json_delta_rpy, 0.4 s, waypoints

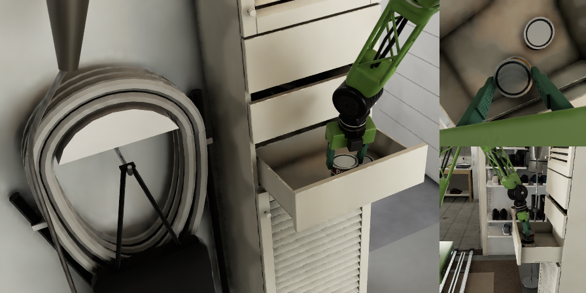R 662 36 87, 29 -7 -95, -25 -97 0, 71. Camera -293 726 869, 80 -30 -52, -40 -91 -11

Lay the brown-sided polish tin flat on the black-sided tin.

{"arm": {"position": {"x": -0.4, "y": 0.3, "z": -12.5}, "grip": 0.59}}
